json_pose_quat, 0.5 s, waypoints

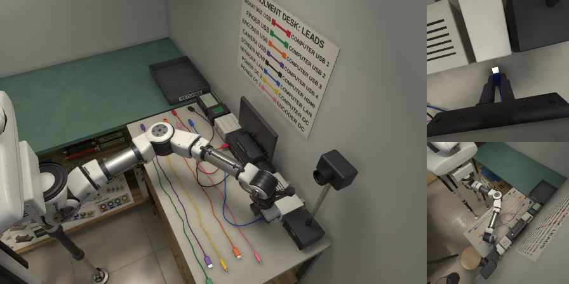R 827 -244 32, 18 -1 -98, 0 -100 1, 14. Base. Camera 444 -601 976, 30 59 -75, 89 -45 1
{"arm": {"position": [0.827, -0.244, 0.032], "rotation": [0.003, 0.996, -0.001, 0.088], "gripper": 0.014}, "base": [0.000, 0.000, 0.000]}

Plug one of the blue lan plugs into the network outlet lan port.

{"arm": {"position": [0.842, -0.249, 0.031], "rotation": [0.005, 0.996, 0.004, 0.092], "gripper": 0.000}}
